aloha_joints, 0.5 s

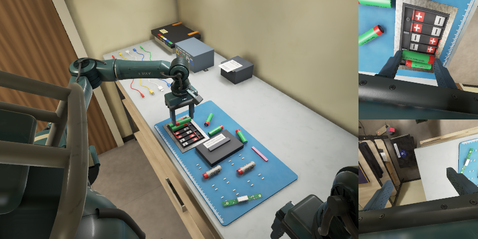R joints 137 50 -106 112 -55 98 -120, 362 -205 239, 0 0 -100, 0 100 0, 110. L joints 112 64 -113 98 -79 89 -60, 449 358 68, -5 0 -100, -100 4 5, 64. Torso joints 316. Base. Camera 190 -206 634, 29 68 -68, 87 -48 -10
[1.959, 1.112, -1.968, 1.709, -1.383, 1.550, -1.050, 0.58, 2.386, 0.869, -1.855, 1.951, -0.966, 1.713, -2.091, 1.00, 0.316, 0.000, 0.000, 0.000]

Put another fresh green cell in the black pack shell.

[1.945, 1.131, -1.974, 1.761, -1.391, 1.542, -0.982, 0.49, 2.386, 0.870, -1.855, 1.952, -0.966, 1.713, -2.090, 1.00, 0.316, 0.000, 0.000, 0.000]
